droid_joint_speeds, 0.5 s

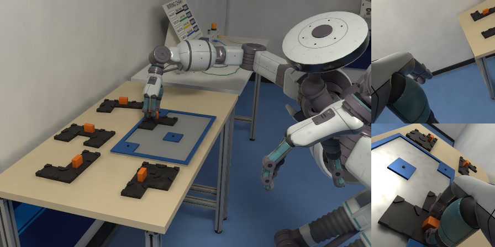R joints 124 74 -84 95 119 -71 -54, 703 -422 37, 0 1 -100, 33 94 0, 17, tips 21 38 153, 30 75 155, 5 76 154. L joints -36 68 129 131 110 -101 24, 329 503 306, 0 0 -100, -100 0 0, 119, tips 21 14 152, 30 -130 154, 6 -130 154. Torso joints 284. Base. Camera 574 1221 761, 0 -91 -42, -100 0 2

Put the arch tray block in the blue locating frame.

[0.08, -0.11, 0.09, -0.10, -0.01, -0.13, 0.10, 0.68, 0.000, -0.019, 0.000, 0.000, 0.024, -0.001, 0.000, 0.020, 0.000, 0.00, 0.00, 0.00, 0.00, 0.00, 0.00, 0.00, 0.00, 0.000, 0.000, 0.000, 0.000, 0.000, 0.000, 0.000, 0.000, 0.000, 0.000, 0.000, 0.000, 0.000]
